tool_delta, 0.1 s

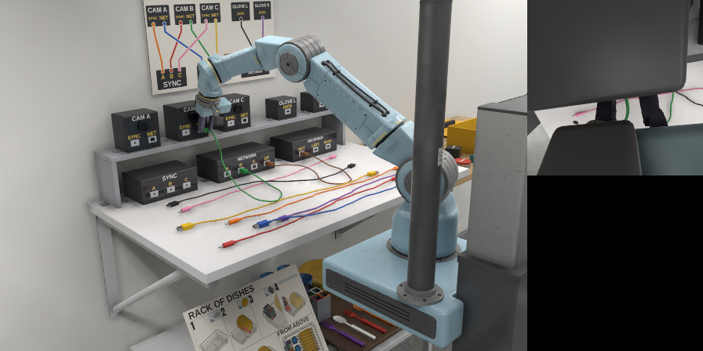R -199 356 1622, -26 91 32, 77 0 64, 22. Base. Camera 1401, -1 30 95, 100 4 0

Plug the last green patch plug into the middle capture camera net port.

R487500479498500504500
